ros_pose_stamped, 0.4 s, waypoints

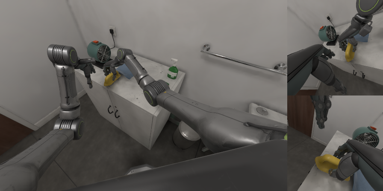R 812 109 59, -6 18 -98, 70 71 9, 41, tips 18 26 148, 25 85 149, 5 86 149, -15 86 145, -33 89 130. L 692 198 167, 0 0 -100, -100 0 0, 114, tips 18 13 147, 25 -124 148, 5 -124 149, -15 -125 145, -33 -123 122. Camera 134 -14 611, 63 -13 -77, -20 -98 0
right_pose: {position: {x: 0.8120, y: 0.1094, z: 0.0590}, orientation: {x: -0.375, y: -0.922, z: -0.073, w: 0.064}}
right_gripper: {position: 0.0415}
right_thumb: {thumb_x: 0.0179, thumb_y: 0.0263, thumb_z: 0.1483}
right_index: {index_x: 0.0249, index_y: 0.0852, index_z: 0.1492}
right_middle: {middle_x: 0.0049, middle_y: 0.0859, middle_z: 0.1490}
right_ring: {ring_x: -0.0148, ring_y: 0.0865, ring_z: 0.1447}
right_little: {little_x: -0.0328, little_y: 0.0885, little_z: 0.1300}
left_pose: {position: {x: 0.6916, y: 0.1981, z: 0.1673}, orientation: {x: 0.707, y: -0.707, z: -0.001, w: 0.001}}
left_gripper: {position: 0.1142}
left_thumb: {thumb_x: 0.0179, thumb_y: 0.0126, thumb_z: 0.1470}
left_index: {index_x: 0.0251, index_y: -0.1241, index_z: 0.1484}
left_middle: {middle_x: 0.0048, middle_y: -0.1245, middle_z: 0.1491}
left_ring: {ring_x: -0.0149, ring_y: -0.1253, ring_z: 0.1446}
left_little: {little_x: -0.0334, little_y: -0.1229, little_z: 0.1224}

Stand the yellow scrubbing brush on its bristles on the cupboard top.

right_pose: {position: {x: 0.8120, y: 0.1095, z: 0.0592}, orientation: {x: -0.375, y: -0.922, z: -0.073, w: 0.064}}
right_gripper: {position: 0.0260}
right_thumb: {thumb_x: 0.0180, thumb_y: 0.0350, thumb_z: 0.1483}
right_index: {index_x: 0.0248, index_y: 0.0770, index_z: 0.1493}
right_middle: {middle_x: 0.0049, middle_y: 0.0777, middle_z: 0.1490}
right_ring: {ring_x: -0.0148, ring_y: 0.0783, ring_z: 0.1447}
right_little: {little_x: -0.0329, little_y: 0.0803, little_z: 0.1300}
left_pose: {position: {x: 0.6917, y: 0.1981, z: 0.1672}, orientation: {x: 0.707, y: -0.707, z: -0.001, w: 0.000}}
